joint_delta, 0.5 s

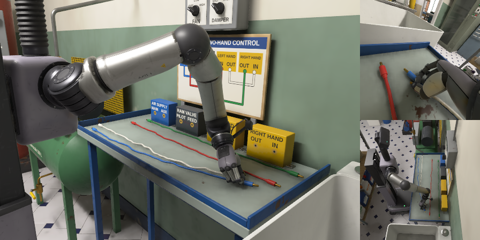R joints 130 46 6 102 92 78 22, 374 -444 3, 21 -45 -87, -92 -40 -1, 0, tips 19 35 86, 17 45 89, 5 36 54, -8 34 49. Torso joints 699. Base. Camera -270 -772 386, 73 63 -27, 66 -75 1

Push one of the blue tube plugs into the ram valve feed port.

R487498503492501496497500t496499503i499498501m500501502r500501501 B500500500
